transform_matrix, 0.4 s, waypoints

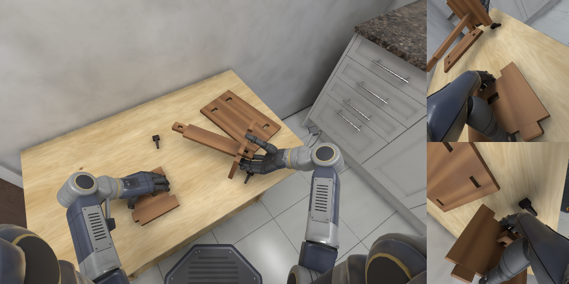R 447 -100 124, 40 91 6, 1 6 -100, 96, tips 15 -15 122, 21 109 123, 4 108 125, -12 108 121, -28 103 103. L 321 210 11, 2 -3 -100, -50 86 -3, 96, tips 15 13 121, 21 -109 121, 4 -109 121, -12 -110 120, -29 -107 101. Base. Head 0 57. Camera 101 0 689, 54 0 -84, 0 -100 0
right matrix: 0.916 0.011 0.402 0.447 -0.402 0.056 0.914 -0.100 -0.012 -0.998 0.056 0.124; gripper: 0.096; thumb: 0.015 -0.015 0.122; index: 0.021 0.109 0.123; middle: 0.004 0.108 0.125; ring: -0.012 0.108 0.121; little: -0.028 0.103 0.103
left matrix: -0.865 -0.502 0.020 0.321 -0.502 0.865 -0.026 0.210 -0.004 -0.033 -0.999 0.011; gripper: 0.096; thumb: 0.015 0.013 0.121; index: 0.021 -0.109 0.121; middle: 0.004 -0.109 0.121; ring: -0.012 -0.110 0.120; little: -0.029 -0.107 0.101
base: 0.000 0.000 0.000
head: -0.001 0.995

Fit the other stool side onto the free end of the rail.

right matrix: 0.910 0.011 0.414 0.445 -0.414 0.056 0.909 -0.099 -0.013 -0.998 0.055 0.126; gripper: 0.093; thumb: 0.014 0.018 0.126; index: 0.020 0.079 0.128; middle: 0.004 0.095 0.126; ring: -0.012 0.101 0.123
left matrix: -0.861 -0.509 0.002 0.322 -0.508 0.860 -0.043 0.210 0.021 -0.038 -0.999 0.021; gripper: 0.092; thumb: 0.016 -0.020 0.124; index: 0.020 -0.091 0.125; middle: 0.004 -0.101 0.124; ring: -0.013 -0.103 0.122; little: -0.028 -0.105 0.102
